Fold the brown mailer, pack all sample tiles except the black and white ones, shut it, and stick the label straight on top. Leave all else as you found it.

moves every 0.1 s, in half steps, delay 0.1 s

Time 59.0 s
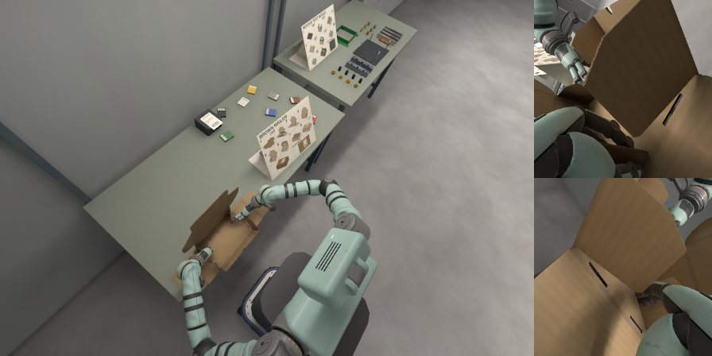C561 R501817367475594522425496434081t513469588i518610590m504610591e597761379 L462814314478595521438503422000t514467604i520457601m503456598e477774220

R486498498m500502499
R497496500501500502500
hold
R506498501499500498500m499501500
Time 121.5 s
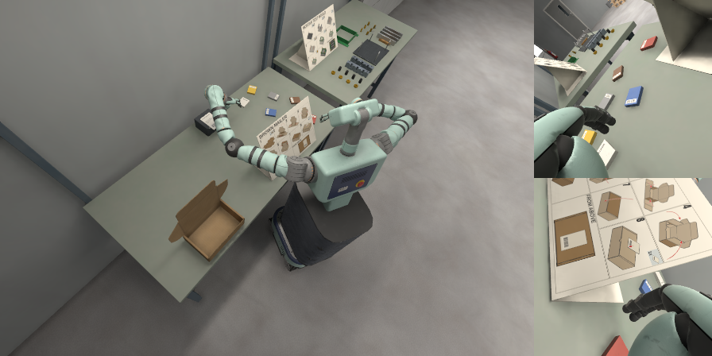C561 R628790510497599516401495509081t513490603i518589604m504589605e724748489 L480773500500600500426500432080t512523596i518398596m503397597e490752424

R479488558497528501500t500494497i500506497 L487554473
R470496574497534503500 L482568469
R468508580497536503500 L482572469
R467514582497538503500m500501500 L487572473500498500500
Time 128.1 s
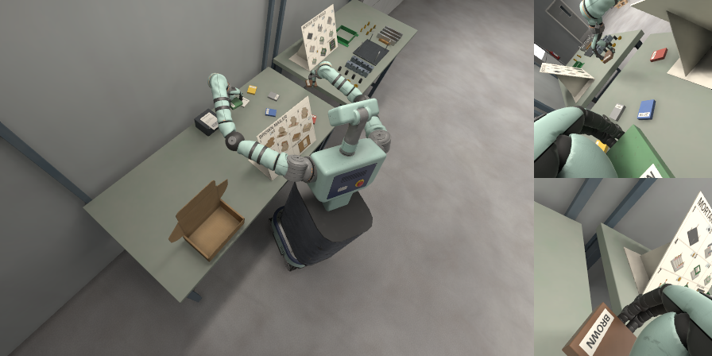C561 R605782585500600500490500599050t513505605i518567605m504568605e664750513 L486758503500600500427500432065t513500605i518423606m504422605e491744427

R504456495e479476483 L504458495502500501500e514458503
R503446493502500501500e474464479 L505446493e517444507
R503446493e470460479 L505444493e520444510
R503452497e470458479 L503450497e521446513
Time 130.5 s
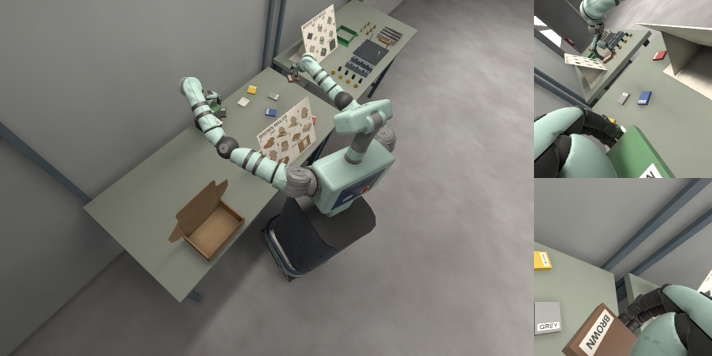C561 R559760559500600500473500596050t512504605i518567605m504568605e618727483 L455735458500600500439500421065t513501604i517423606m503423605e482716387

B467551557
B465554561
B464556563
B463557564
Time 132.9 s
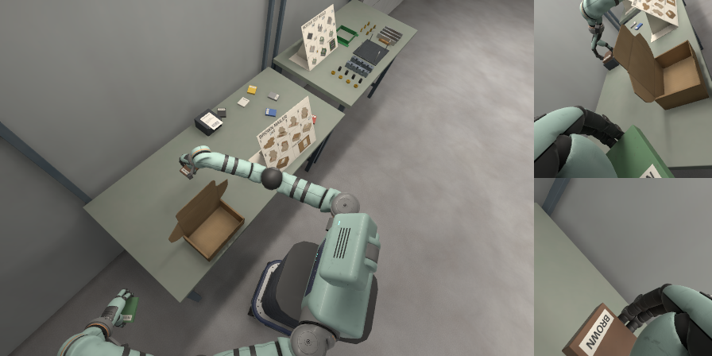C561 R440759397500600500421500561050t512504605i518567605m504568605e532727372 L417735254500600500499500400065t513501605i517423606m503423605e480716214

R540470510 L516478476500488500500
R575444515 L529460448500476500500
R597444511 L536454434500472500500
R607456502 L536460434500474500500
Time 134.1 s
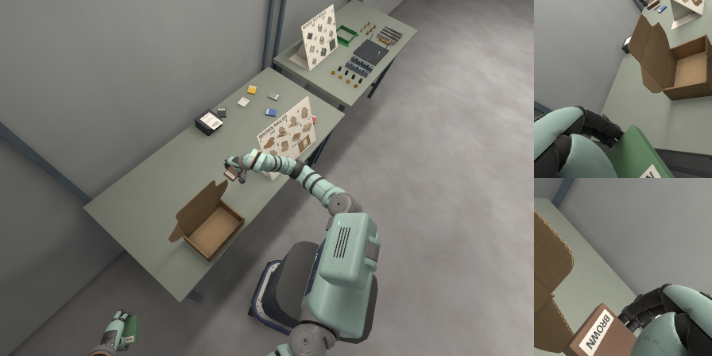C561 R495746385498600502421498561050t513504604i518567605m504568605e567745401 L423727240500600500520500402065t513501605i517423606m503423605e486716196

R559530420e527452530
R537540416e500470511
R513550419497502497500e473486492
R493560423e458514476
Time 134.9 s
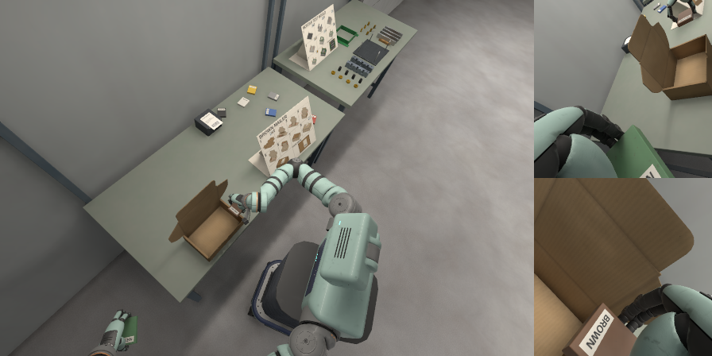C561 R493771354501600500422500562050t512504604i518567605m504568605e559748394 L423727240500600500520500402065t513501605i517423606m503423605e486716196

R439572477
R444576488e486548454
R462580496e500540468
R483582500e510530483
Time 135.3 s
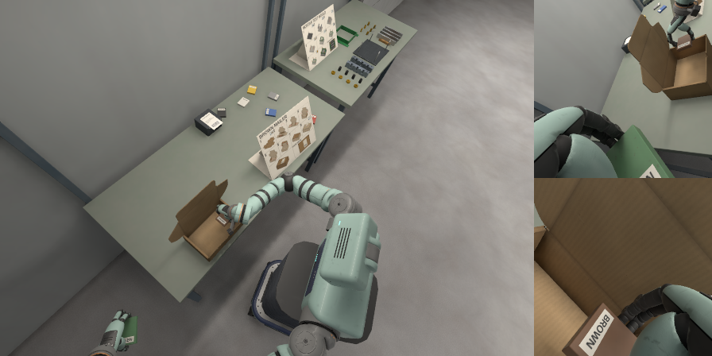C561 R481790350501600500422501562050t513504604i518567605m504568605e556759384 L423727240500600500520500402065t513501605i517423606m503423605e486716196

R496582501e515524490
R503582503e514524492
R503570503e511520491
R503558503e508516493
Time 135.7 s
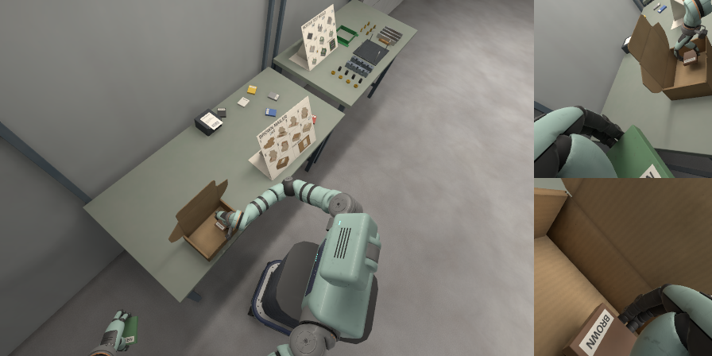C561 R480808350501600500422500562050t513504605i518567605m504568605e558764381 L423727240500600500520500402065t513501605i517423606m503423605e486716196

R503538501e504508494
R504524500
hold
R503500501
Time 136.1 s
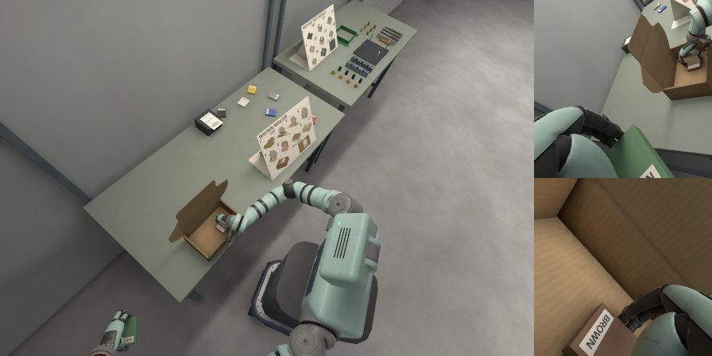C561 R480814350500600500422500562050t513504605i518567605m504568605e559765381 L423727240500600500520500402065t513501605i517423606m503423605e486716196

hold
R503496501
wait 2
L504494500
hold
L504494500
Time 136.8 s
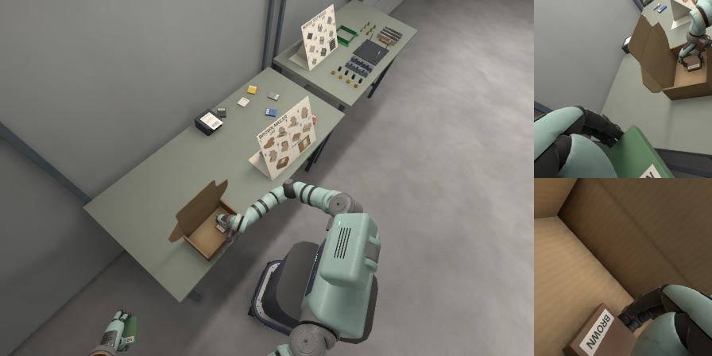C561 R480814351500600500422500562050t513504605i518567605m504568605e559765381 L423726240500600500520500402065t513501605i517423606m503423605e486716196

hold
hold
R503494501t501511500i499493499m501496499
R503490501t500504500i500498500m500499500
R503480501t500499500i500501500m500501500
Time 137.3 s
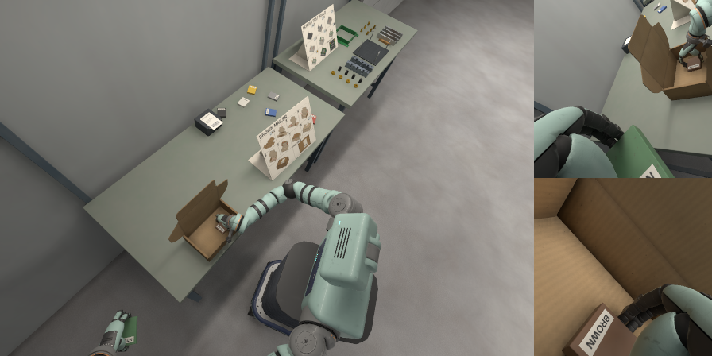C561 R480814351500600500422500562051t513504605i517567605m504568605e559765381 L423726240500600500520500402065t513501605i517423606m503423605e486716196

R503466501t500499500i500501500m500501500
R503438501t500498500i500502500m500502500
R502412499t500498500i500502500m500503500e485476510
R504402499t500493500i500511500m500510500e481470512
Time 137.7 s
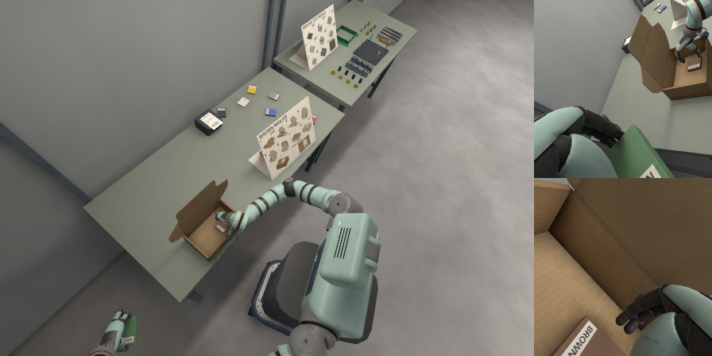C561 R480801350500600500422500562056t513502604i518569606m504570605e558762383 L423726240500600500520500402065t513501605i517423606m503423605e486716196

R510400498500498500500t500489499i500515500m500515500
R523400493500492500500t500485496i500518498m500518499
R536400488499488498500t500485494i500517494m500518496
R545402493501486497500t501483491i500517491m500515494
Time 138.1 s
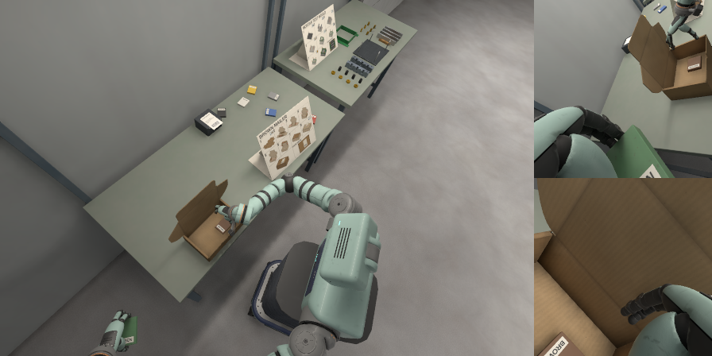C561 R485780349499600500418500558081t513487602i518589604m504589604e556757386 L423727240500600500520500402065t513501605i517423606m503423605e486716196

R548402500502486499500i500513492m500513493e496450532
R549404515499486498500t497494496e502438542
R545408531499486498500t499499499e514438546
R536420552499486498500t500501500e529452545
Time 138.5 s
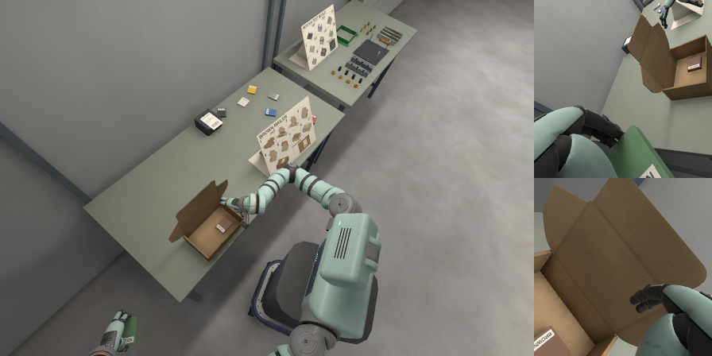C561 R494759352499600500412499548081t512476595i518602596m504602598e557745395 L423727240500600500520500402065t513501605i517423606m503423605e486716196

R525430572499486498500e541472537
R508452589501486497500e542504524
R490474599502486499500e535528507
R475496598500488500500e521542494
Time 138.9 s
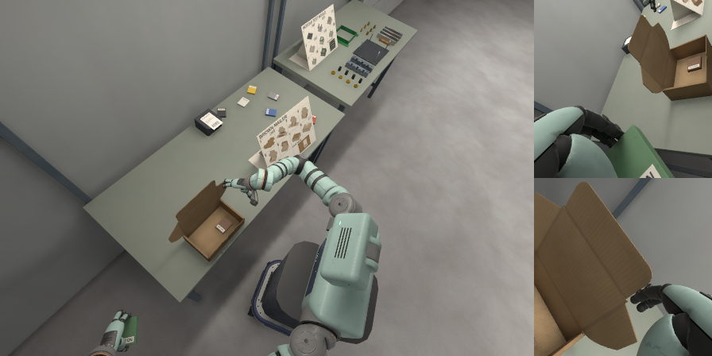C561 R496748370500600500407500538081t512477596i518602596m504602597e567744400 L423726240500600500520500402065t513501605i517423606m503423605e486716196

R463510597500488500500e508544482
R455524591502486499500
R448532586503486501500
R445540578503486501500 Lt501486501i501508501m500506499
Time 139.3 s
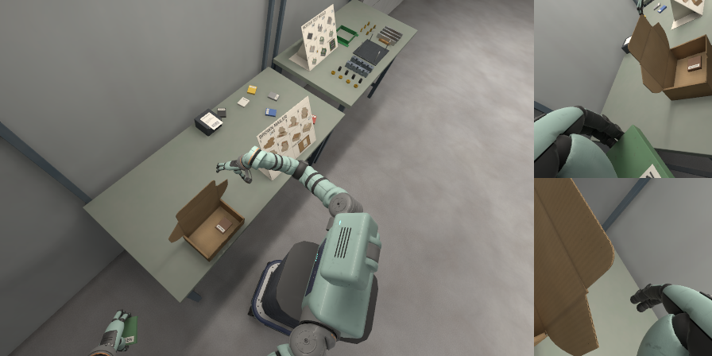C561 R485753391501600499404501528081t512477596i518602596m504602597e567751397 L423726240500600500520500402065t513501605i517423606m503423605e486716196

R443544573503486501500
R440546570503486503500
R436550565503486503500
R433552559503486503500
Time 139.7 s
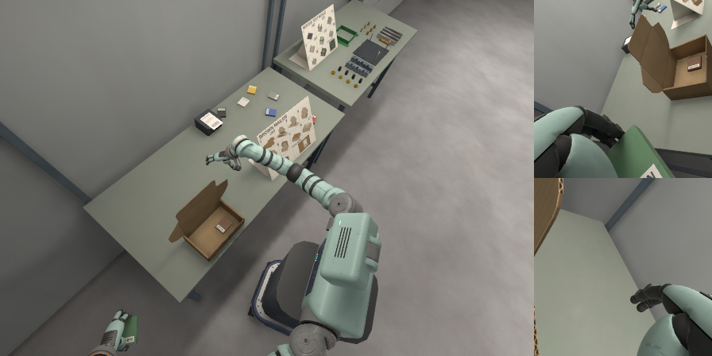C561 R471764406501600499401501516081t512477596i518602596m504602597e560750393 L423726240500600500520500402065t513501605i518423606m503423605e486716196

R437550551501488504500
R463530530
R490508508503498501500
hold
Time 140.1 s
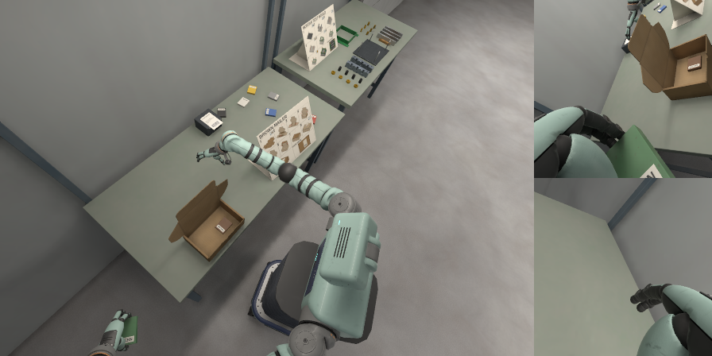C561 R462771414501600499401501510081t512477596i518602596m504602597e552745390 L423727240500600500520500402065t513501605i518423606m503423605e486716196

hold
hold
hold
hold
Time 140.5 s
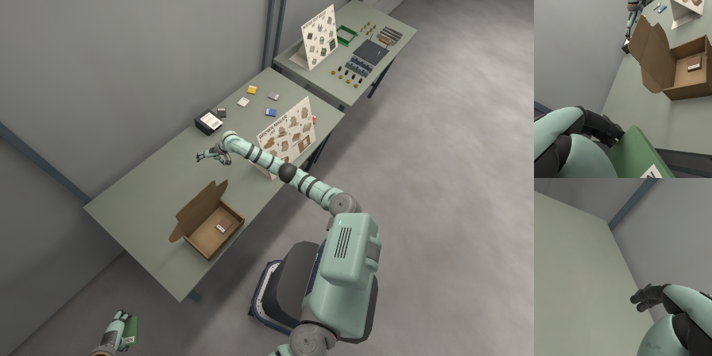C561 R462771413500600500401500510081t512477596i518602596m504602597e552746390 L423726240500600500520500402065t513501605i518423606m503423605e486716196

R502498499
hold
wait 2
B500493500
B501481500
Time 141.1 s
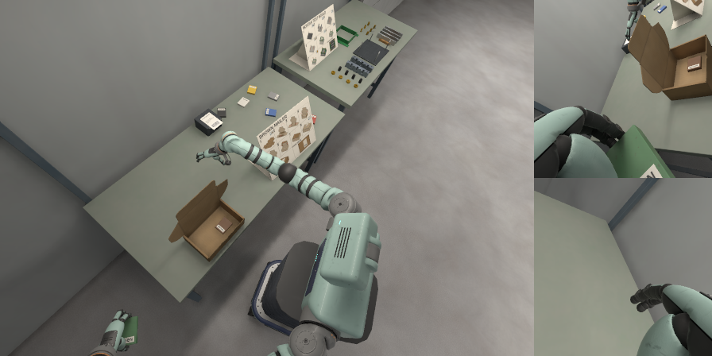C561 R462771413500600500401500510081t512477596i518602596m504602597e553746391 L423726240500600500520500402065t513501605i518423606m503423605e487716197

B502468499
R507502512 B503457499
B503449499
B503443499
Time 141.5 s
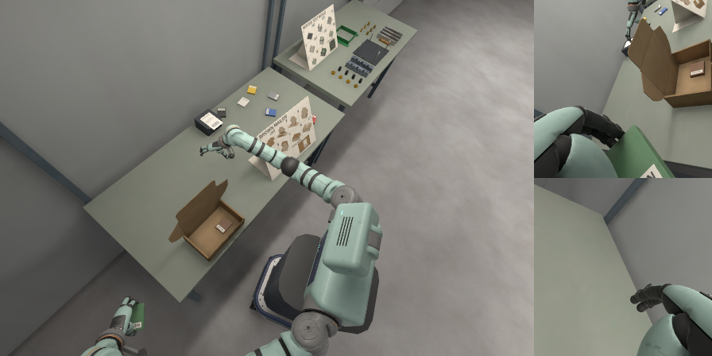C561 R468771429500600500401500511081t512477596i518602596m504602597e559746408 L428726255500600500520500402065t513501605i518423606m503423605e492716215

B503440499
R502494495 B503440498
B503444498
B503451499
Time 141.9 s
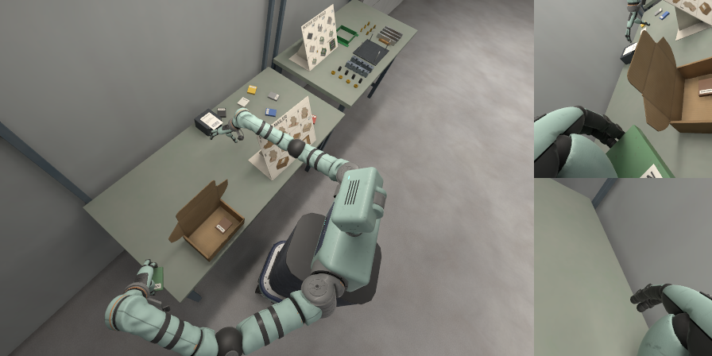C561 R477771455500600500401500511081t512477596i518602596m504602597e568746433 L437726281500600500519500402065t513501605i518423606m503423605e500716239

B503460499
B502472499
B501485500
hold
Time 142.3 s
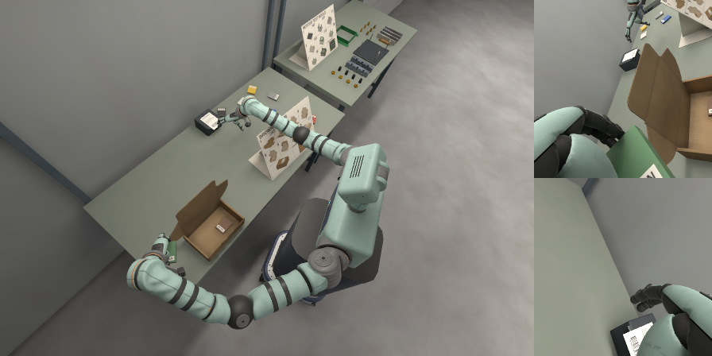C561 R483772471500600499401500511081t512477596i518602596m504602597e572746445 L442726298500600499519499402065t513501605i518423606m503423605e504716252

B500499500
B500499500
Li499508500 B500498500
B500496500
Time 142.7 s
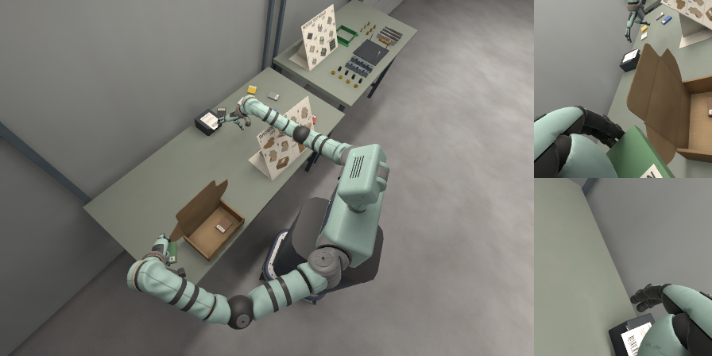C561 R482771469500600500401500511081t512477596i518602596m504602597e572746446 L442727296500600500519500402065t513501605i518423606m503423605e505716253

B500495500
B500494500
B500494500
B501493500
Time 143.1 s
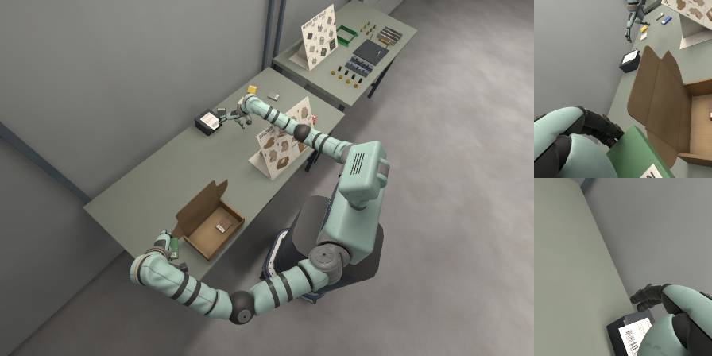C561 R483771473500600500401500511081t512477596i518602596m504602597e573746449 L443726300500600500519500402065t513501605i518423606m503423605e506716255

B501492500
B500491500
B500491499
B501490499
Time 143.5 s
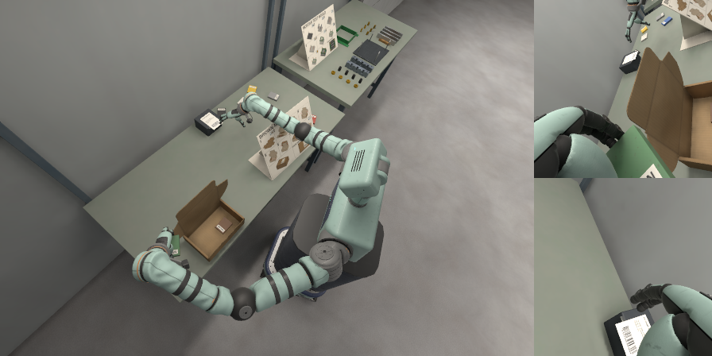C561 R484771476501600500401501511081t512477596i518602596m504602597e575746452 L444727303500600500519500402065t513501605i518423606m503423605e507716259

B501490500
B500490500
B500490500
B501490500
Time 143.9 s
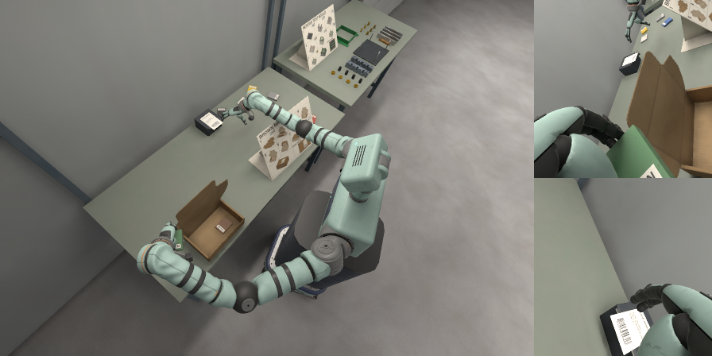C561 R486771481500600500401501511081t512477596i518602596m504602597e576746457 L446727307500600500519500402065t513501605i518423606m503423605e508716263

B501489500
B501489500
B501490500
B500491499
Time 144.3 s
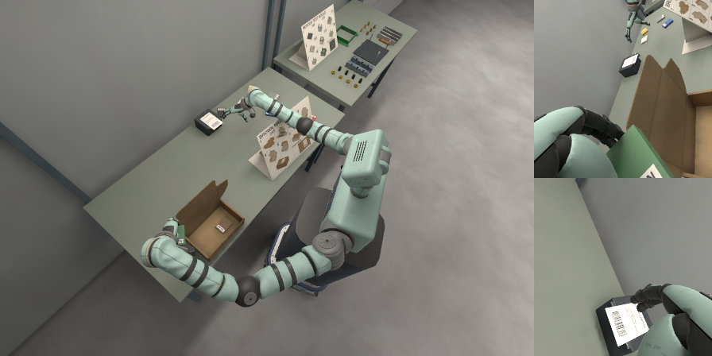C561 R488771485500600500401500511081t512477596i518602596m504602597e578746461 L447726312500600500519500402065t513501605i518423606m503423605e510716268

B500491499
B501491500
B501492500
B500493500
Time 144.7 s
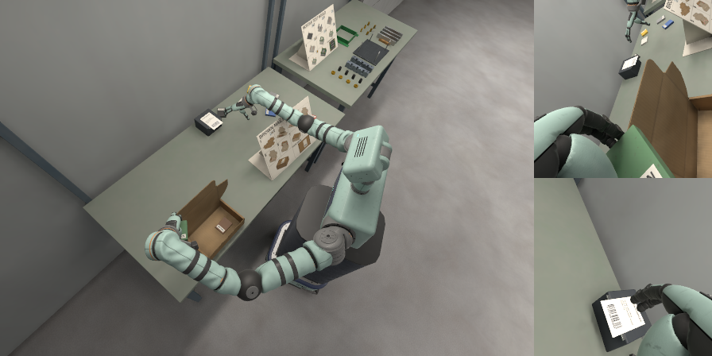C561 R489771489500600500401500512081t512477596i518602596m504602597e579746465 L449726316500600500519500402065t513501605i518423606m503423605e511716272

B500494500
B500494500
B500495500
B500496500
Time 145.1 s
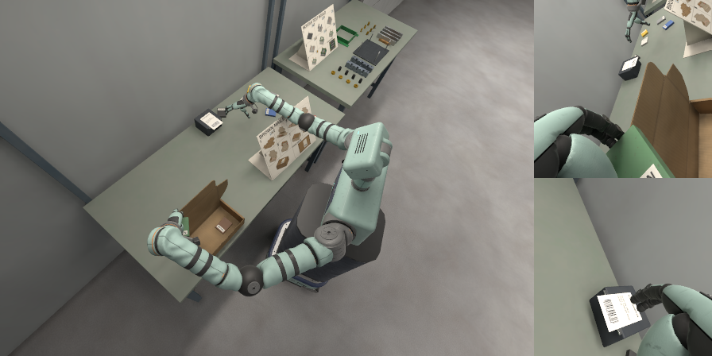C561 R490771492500600500401500512081t512477596i518602596m504602597e580746467 L449726318500600500519500402065t513501605i518423606m503423605e512716274

hold
B500498500
hold
hold
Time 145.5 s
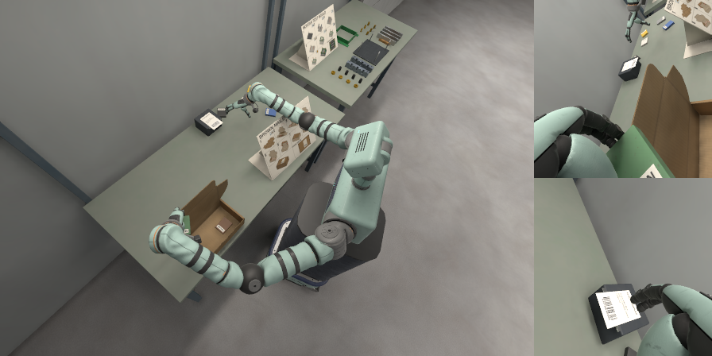C561 R491771493500600500401500512081t512477596i518602596m504602597e581746468 L450726319500600500519500402065t513501605i518423606m503423605e512716275

hold
hold
B501499500
B501498500
Lt499486501 B500498500
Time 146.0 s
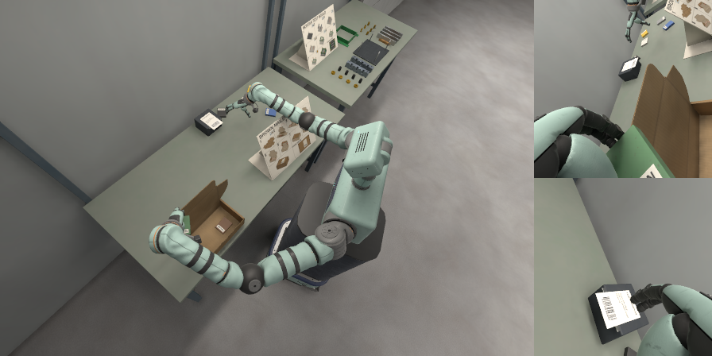C561 R491771493500600500401500512081t512477596i518602596m504602597e580746468 L450726320500600500519500402065t513501605i518423606m503423605e512716275

B500498500
B500497500
B500497500
B500497500
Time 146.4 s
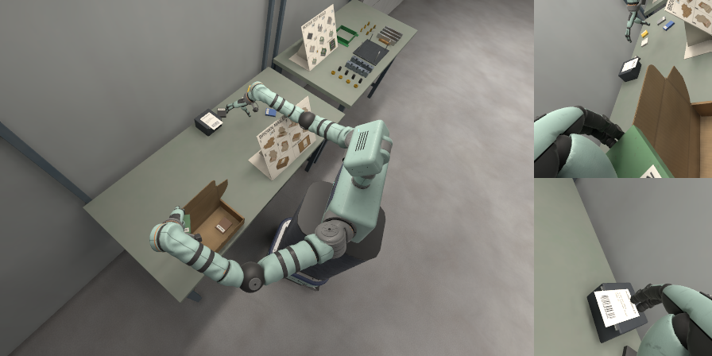C561 R491771494500600500401500512081t512477596i518602596m504602597e581746470 L450726321500600500519500402065t512501605i518423606m503423605e513716276

B500497500
B500496500
B500496499
B500496499
